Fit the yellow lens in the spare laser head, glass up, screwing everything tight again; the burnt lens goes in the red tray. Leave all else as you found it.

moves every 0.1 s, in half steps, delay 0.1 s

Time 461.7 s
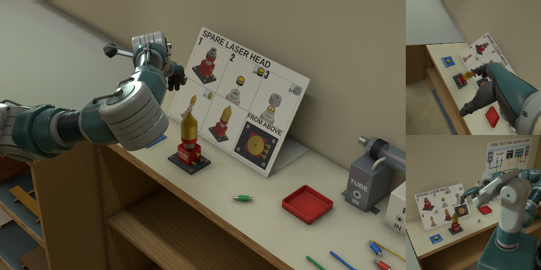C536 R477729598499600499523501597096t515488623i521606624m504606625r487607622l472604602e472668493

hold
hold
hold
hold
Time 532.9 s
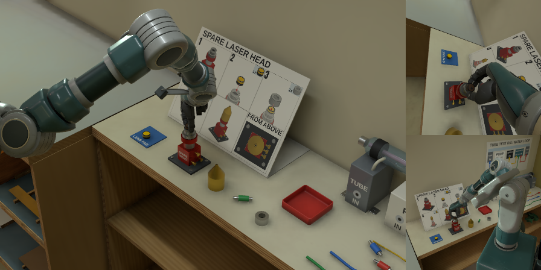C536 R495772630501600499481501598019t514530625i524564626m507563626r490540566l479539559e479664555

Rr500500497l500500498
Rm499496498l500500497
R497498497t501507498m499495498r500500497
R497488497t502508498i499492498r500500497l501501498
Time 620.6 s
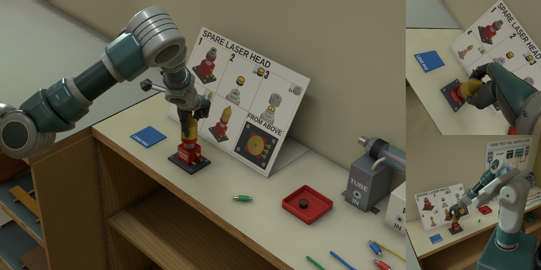C536 R495774630500600500543500590038t509520624i525572625m507574625r490541557l479541552e478662555

R500498496500568500500t515532490i497485496m498483494r499501499e515524500
R496498495500536500500t519530492i496486497m499484495r499501499l500501500
Rt520528492m500487495
Rt522527493m500487496
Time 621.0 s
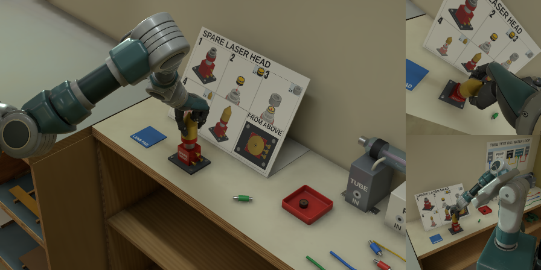C536 R495774630500600500574500568036t504522623i526573625m506573625r490542556l478542551e480665555

Rt522526493m499488496r500501500
Rt512516497i498490498m499494498
R491498504t499502499i500497499m501500500r500499500
Rt497499500i500499500m501502501r500499500
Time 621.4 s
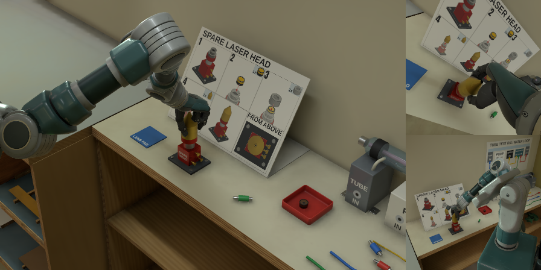C536 R496774629500600500574500567036t508522623i524575626m505571624r490543556l478542551e480665555

R491498504500498500500t498498500i500501500m501503501
Rt500498500i500501500m500503500
R494498500500496500500t501498500i500502500
Rt504491500i500506499m500506499r500499502l500499502
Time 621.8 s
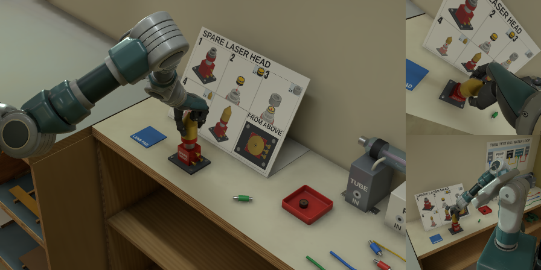C536 R494774630500600500574500568043t505519623i525577626m506577625r490542556l478542551e480665555

Rt507491501i499508500m500509500r500499504
Rt507494501i499504500m500509500l501498506
Rt505499500m500502500r500499506l501499503
Rt503501500m500498500
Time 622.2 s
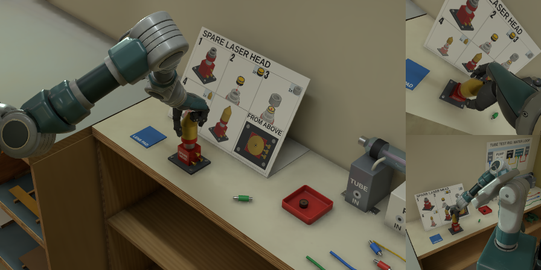C536 R494774630500600500573500568058t512511624i524583625m506585625r490541560l478540555e480665555

R497490499t502496500i500504500m500502500r500500504l500500502e503500492
R497470499500496500500t501489501i500510500m500509501r500500502e504496477
R497444497500494500500t501484500i500515500m500515500r500500502e497482465
R499418496500492500500t501483499i500515500m500517500l500500502e494476448
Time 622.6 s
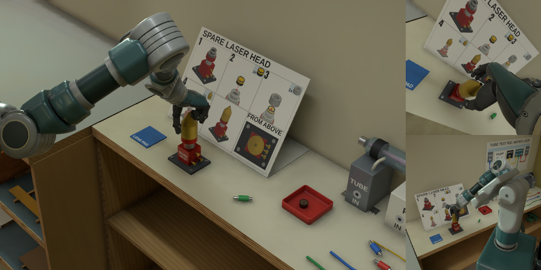C536 R495770630500600500572500569070t514505625i524589626m506589626r490540565l478540557e480664553

R494404496499490498500t501486498i500511499m500514499e487468445
R490404491500488500500i500507499m500509500e485470441
R480410482500488500500i500505499l501499501e492482432
R467416470500488500500e491486428
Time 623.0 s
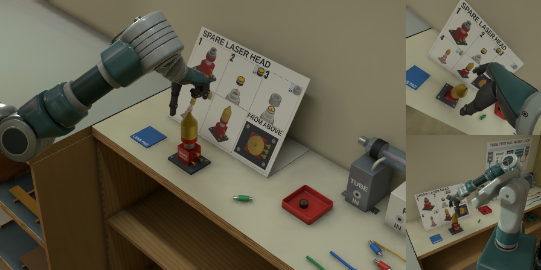C536 R494751629500600500567500575096t515489623i524604625m506606625r490540566l478540559e478658541

R455428458500488500500
R446440451499490498500
R446456451497490499500
R457472463498492501500
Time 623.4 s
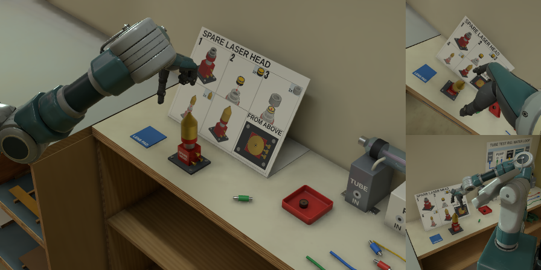C536 R485737620501600500561499580096t515488623i524605625m506607625r490540566l479539560e474654526

R476486477
R489494489
hold
hold
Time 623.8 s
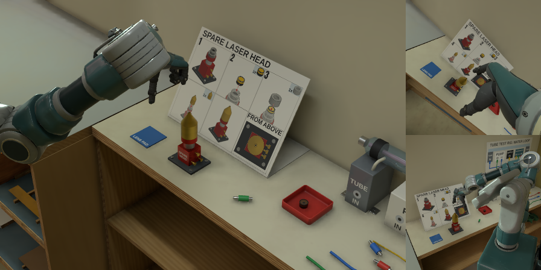C536 R480734616500600500558500581096t515488623i524605625m506607625r490540566l479539560e472653519

hold
hold
hold
R496498500
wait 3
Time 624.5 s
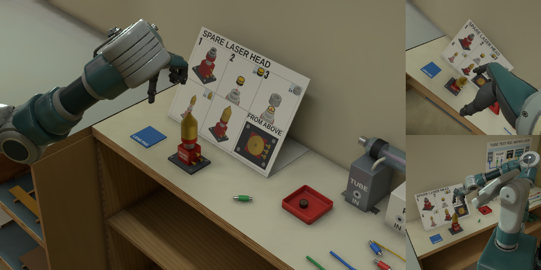C536 R480734616500600500559500581096t515488623i524605625m506607625r490540566l479539560e472652520

hold
hold
hold
hold
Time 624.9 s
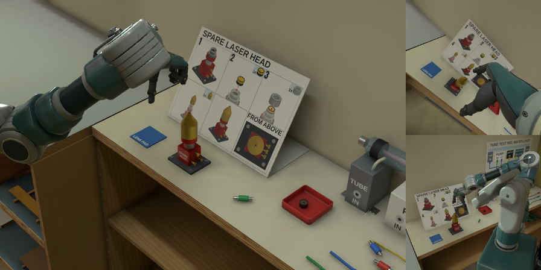C536 R480734616500600500559500581096t515488623i524605625m506607625r490540566l479539560e472652520

hold
hold
hold
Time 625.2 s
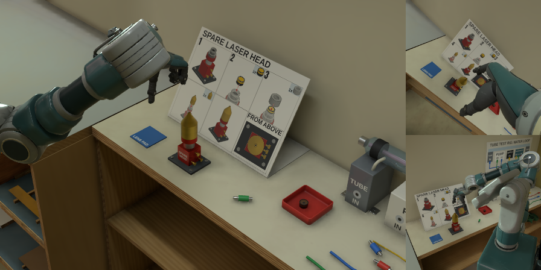C536 R480734616500600500559500581096t515488623i524605625m506607625r490540566l479539560e472652520

hold
hold
hold
hold
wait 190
done
